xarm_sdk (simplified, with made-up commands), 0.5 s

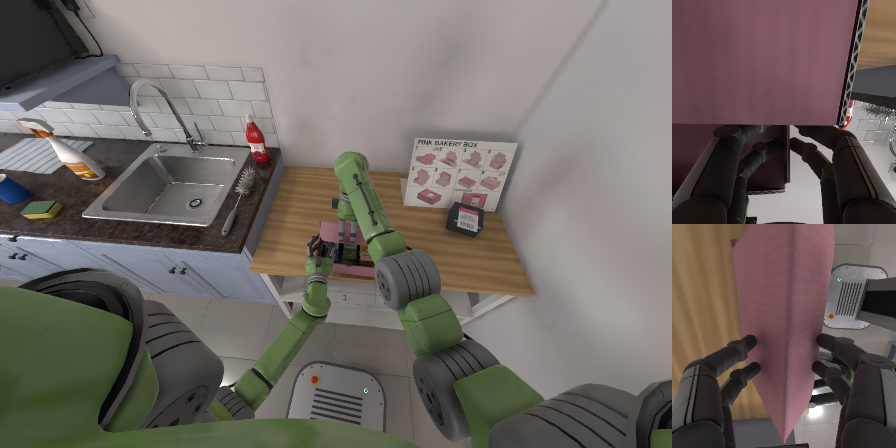R 558 51 978, -6 0 -100, -99 -9 6, 65, tips 18 -38 147, 18 44 145, -18 41 147, -18 -37 147. L 539 139 912, 99 13 -11, -13 99 -3, 4, tips 18 10 146, 18 -10 146, -18 -9 145, -18 13 147. Base. Camera 107 14 1603, 60 10 -80, 17 -99 0
right.set_servo_cartesian([558.3, 51.4, 977.9, 176.5, 0.0, -84.9])
right.set_gripper_position(440)
right.move_thumb(18.1, -37.5, 147.0)
right.move_index(18.4, 43.7, 144.5)
right.move_middle(-18.4, 41.2, 146.7)
right.move_ring(-18.4, -37.1, 146.8)
left.set_servo_cartesian([539.5, 138.7, 912.3, -165.0, 83.8, -157.5])
left.set_gripper_position(29)
left.move_thumb(18.5, 10.4, 145.7)
left.move_index(18.4, -9.9, 145.8)
left.move_middle(-18.4, -8.7, 145.0)
left.move_ring(-18.4, 12.5, 147.1)
base.move(0.0, 0.0, 0.0)

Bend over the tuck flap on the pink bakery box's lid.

right.set_servo_cartesian([558.3, 51.3, 977.7, 176.7, 0.0, -84.9])
right.set_gripper_position(392)
right.move_thumb(18.1, -37.5, 147.1)
right.move_index(18.4, 36.6, 147.8)
right.move_middle(-18.4, 27.4, 146.1)
right.move_ring(-18.4, -37.7, 146.4)
left.set_servo_cartesian([486.0, 156.9, 913.6, -164.6, 83.6, -151.6])
left.set_gripper_position(441)
left.move_thumb(18.5, 43.2, 146.1)
left.move_index(18.4, -42.8, 146.1)
left.move_middle(-18.4, -43.2, 146.3)
left.move_ring(-18.4, 44.8, 145.6)
base.move(0.0, -0.1, 0.0)
